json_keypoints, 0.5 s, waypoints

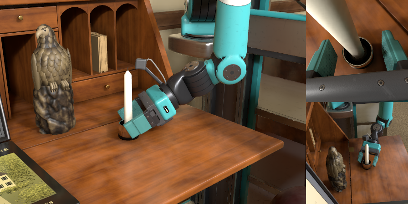R 620 34 36, 78 -39 -50, -44 -90 0, 72. Camera 1093 670 375, -61 -71 -34, -76 65 1
{"arm": {"points": [526.4, 80.1, 95.7, 640.1, 75.0, 36.1, 599.5, -7.3, 36.3]}}

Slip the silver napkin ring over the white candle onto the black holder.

{"arm": {"points": [467.2, 110.1, 151.6, 580.9, 105.0, 92.0, 540.3, 22.7, 92.3]}}
